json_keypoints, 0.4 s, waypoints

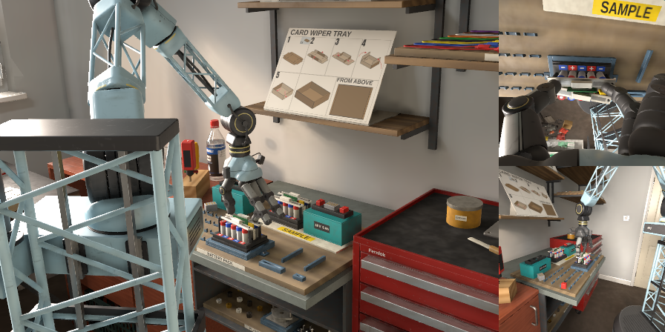R 632 -117 982, 0 0 -100, -57 -82 1, 75, tips 0 -51 176, 30 122 159, 0 47 178, -30 125 157. Base. Camera -934 -416 1633, 94 16 -31, 16 -99 -4
{"arm": {"points": [631.9, -116.8, 1101.8, 658.6, -78.4, 981.5, 604.7, -156.4, 982.0], "thumb": [0.0, -50.8, 176.2], "index": [30.3, 122.2, 159.2], "middle": [0.0, 47.4, 178.2], "ring": [-30.3, 124.6, 156.9]}, "base": [0.0, 0.0, 0.000]}

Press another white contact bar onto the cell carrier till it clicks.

{"arm": {"points": [632.1, -117.7, 1105.3, 661.1, -75.7, 984.8, 601.7, -161.6, 985.8], "thumb": [0.0, -51.4, 175.8], "index": [30.3, 124.8, 156.7], "middle": [0.0, 56.2, 180.1], "ring": [-30.3, 124.3, 156.4]}}
